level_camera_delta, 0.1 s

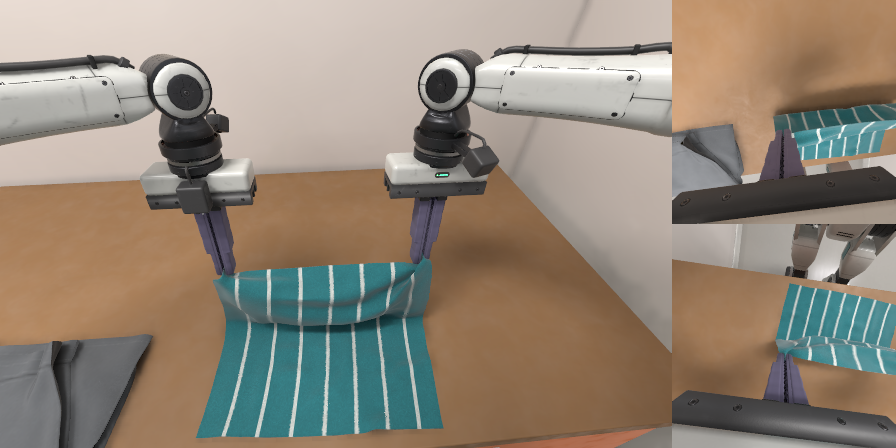R 136 370 348, 1 99 -12, -100 0 -8, 2. L -173 370 324, 1 99 -12, 100 0 8, 2. Base. Head -3 41. Camera 1338, 0 66 75, 100 0 0

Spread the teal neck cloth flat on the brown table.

R499524523503500500501 L498524523503500500501 B500500500
